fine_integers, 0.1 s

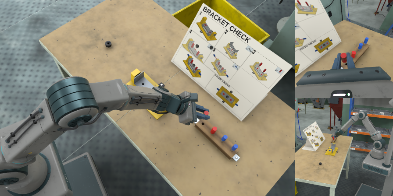R 738 -111 113, 74 -37 -56, -45 -89 0, 17. Base. Camera 342 -366 1013, 23 41 -88, 89 -45 2
73824,-11055,11336,25272,-6036,13478,1657,0,0,0

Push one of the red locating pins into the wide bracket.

71748,-7775,14925,25916,-4771,13817,0,-2,0,1
